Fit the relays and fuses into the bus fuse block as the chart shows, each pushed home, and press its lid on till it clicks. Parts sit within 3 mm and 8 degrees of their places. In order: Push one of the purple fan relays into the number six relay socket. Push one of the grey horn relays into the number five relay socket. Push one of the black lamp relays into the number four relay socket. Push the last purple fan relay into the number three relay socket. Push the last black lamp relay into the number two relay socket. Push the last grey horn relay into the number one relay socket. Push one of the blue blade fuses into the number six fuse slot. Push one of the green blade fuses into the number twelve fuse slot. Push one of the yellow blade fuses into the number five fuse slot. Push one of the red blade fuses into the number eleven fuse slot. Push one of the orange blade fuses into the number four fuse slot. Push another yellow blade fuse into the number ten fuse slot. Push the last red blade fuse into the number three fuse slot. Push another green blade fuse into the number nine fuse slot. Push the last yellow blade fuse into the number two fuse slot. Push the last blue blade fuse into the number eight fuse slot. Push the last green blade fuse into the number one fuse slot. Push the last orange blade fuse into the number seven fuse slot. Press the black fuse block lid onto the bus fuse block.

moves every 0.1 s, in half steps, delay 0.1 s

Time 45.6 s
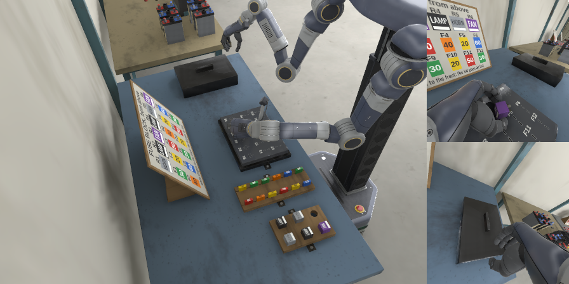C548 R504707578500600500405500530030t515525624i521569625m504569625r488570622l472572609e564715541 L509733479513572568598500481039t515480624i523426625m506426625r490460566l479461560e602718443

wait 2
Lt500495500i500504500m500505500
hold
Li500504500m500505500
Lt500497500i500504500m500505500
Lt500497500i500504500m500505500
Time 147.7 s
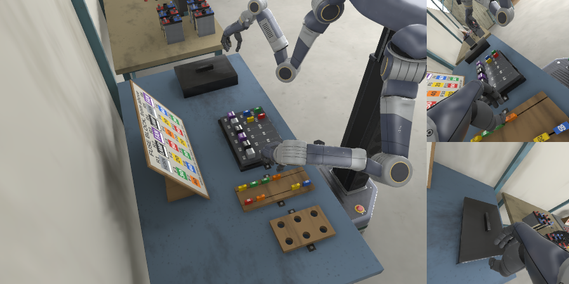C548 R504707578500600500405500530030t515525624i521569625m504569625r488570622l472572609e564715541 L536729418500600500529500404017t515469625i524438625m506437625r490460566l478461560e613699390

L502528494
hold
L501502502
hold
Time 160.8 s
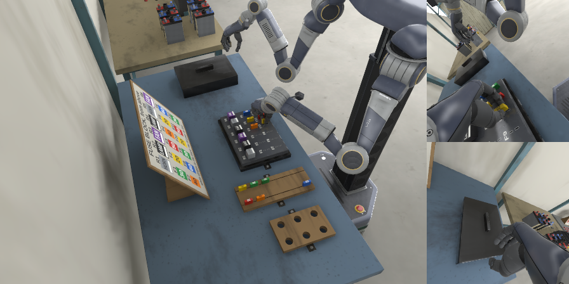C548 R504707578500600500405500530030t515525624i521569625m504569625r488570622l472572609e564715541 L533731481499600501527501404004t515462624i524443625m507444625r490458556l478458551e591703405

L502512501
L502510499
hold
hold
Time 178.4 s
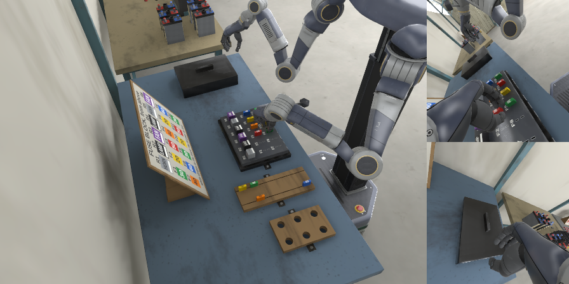C548 R504707578500600500405500530030t515525624i521569625m504569625r488570622l472572609e564715541 L531724460499600502529502404014t515468624i524439625m507439625r490458558l478459553e597700396

L454502403498500499500m499499501r500501504l501501503
L454502403r499499503l500500503e485466475
L453502405r500500502l500500502e482464476
L451502404r500501503
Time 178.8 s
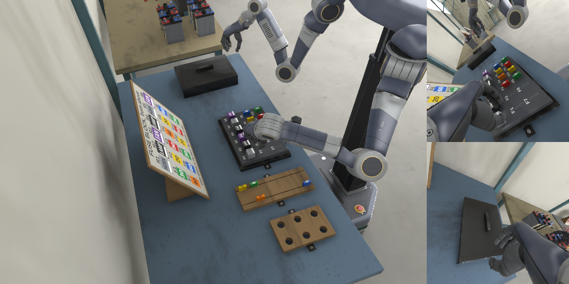C548 R504707578500600500405500530030t515525624i521569625m504569625r488570622l472572609e564715541 L520724439500600501529501404017t515469625i524438625m506438626r490458563l478460557e594693391

L453502405498500499500l501500501
L455502405l501500501
L456512408
L460524415i500499501
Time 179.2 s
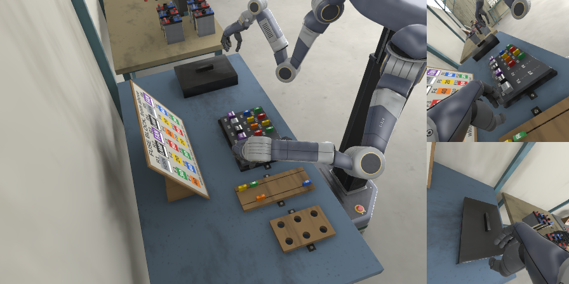C548 R504707578500600500405500530030t515525624i521569625m504569625r488570622l472572609e564715541 L510724417500600501529501404017t515469625i524438625m506438626r490460566l479460559e587685389

L473538444498498501500
L488544476
L498532493
hold
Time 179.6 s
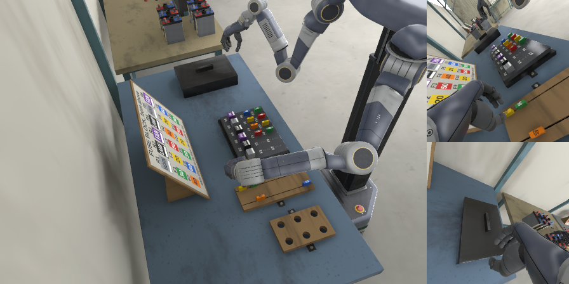C548 R504707578500600500405500530030t515525624i521569625m504569625r488570622l472572609e564715541 L505732407500600500529500404017t515469625i524437626m506438626r490460566l479461559e584684391

hold
hold
L504516501
L504530501500502500500t500495500i500506500m500505500
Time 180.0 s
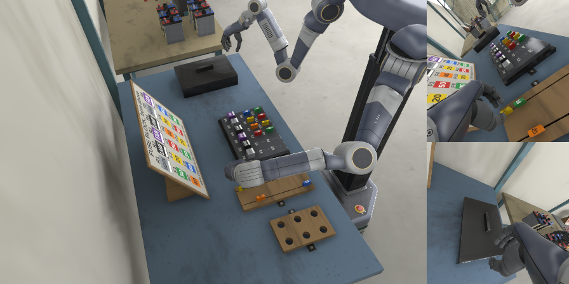C548 R504707578500600500405500530030t515525624i521569625m504569625r488570622l472572609e564715541 L505734407500600500529500404017t515469625i524437626m506438626r490460566l479461559e584684391

L504534501t500494500i500507500m500506500e499502504
L502528501t500494500i500507500m500506500
L502516499t500494499i500507499m500506499
L502508501t500496499i499504499m500502499
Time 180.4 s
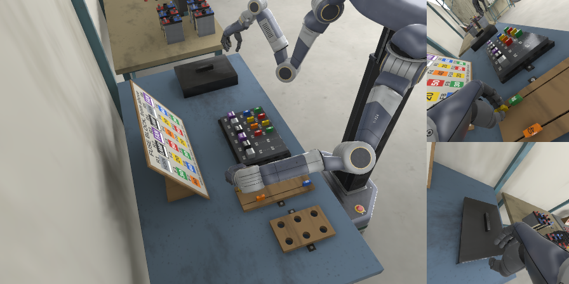C548 R504707578500600500405500530030t515525624i521569625m504569625r488570622l472572609e564715541 L505739407500600500529500404006t515465625i524444626m506444626r490460566l479461559e584685392

Lt501488495i498506497m500505497r500500498l500500499
Lt502480492i497509496m499508495r500500497l500500497
L502504499t503477491i498510496m499509495
Lt503479492r500500497l501500498
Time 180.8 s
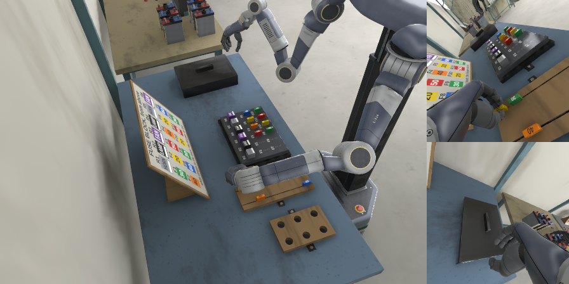C548 R504707578500600500405500530030t515525624i521569625m504569625r488570622l472572609e564715541 L505739407500600500529500404004t515463624i524444625m506444625r490460563l479460556e584685392

Li498511496r500500497l501499498
Ll501499498
L502500501r500500497l500500498
L502482501l500500498
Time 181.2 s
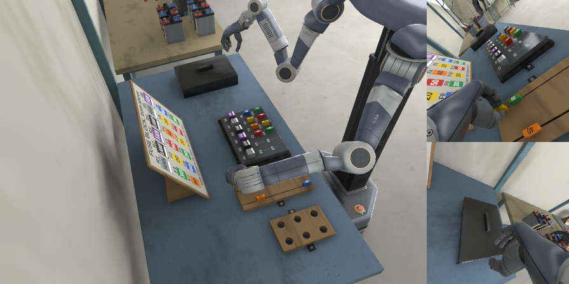C548 R504707578500600500405500530030t515525624i521569625m504569625r488570622l472572609e564715541 L505739407500600500529500404004t515463624i524445626m506444625r490460560l479460554e584685392

L502458501r500499497l500500498
L503428503
L507414511
L520434539r499499498l500499499
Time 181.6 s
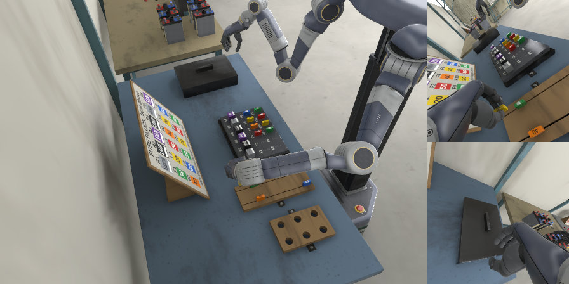C548 R504707578500600500405500530030t515525624i521569625m504569625r488570622l472572609e564715541 L505725408500600500529500404004t515463624i524445626m506444625r490459558l479460552e585682389

L533464570502498501500e528518491
L542486590e532530499
L545496595r500498499e527534508
L545502595e521534513
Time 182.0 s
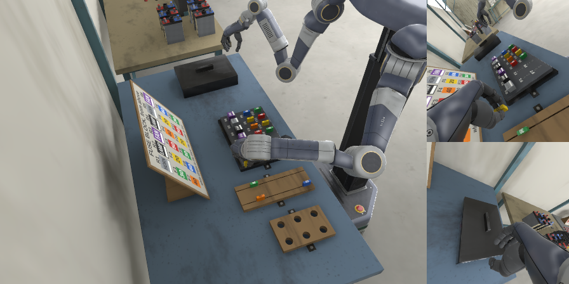C548 R504707578500600500405500530030t515525624i521569625m504569625r488570622l472572609e564715541 L513720426499600500529500404004t515463624i524445626m506444625r490458556l478459551e591688389

L543502594502500499500
L543502594
L544504592
L543514588502500501500
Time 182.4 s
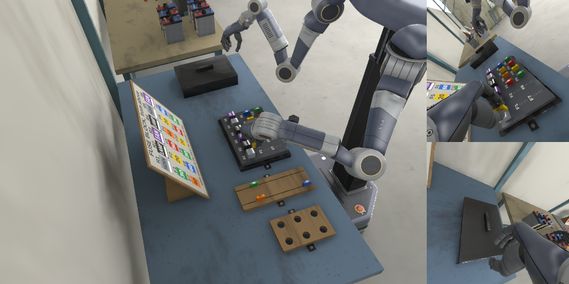C548 R504707578500600500405500530030t515525624i521569625m504569625r488570622l472572609e564715541 L522721446500600501530501404004t515463624i524445626m506444625r490457556l478459551e594695393

L537528578e513528520
L525540549
L511542520
L503528505
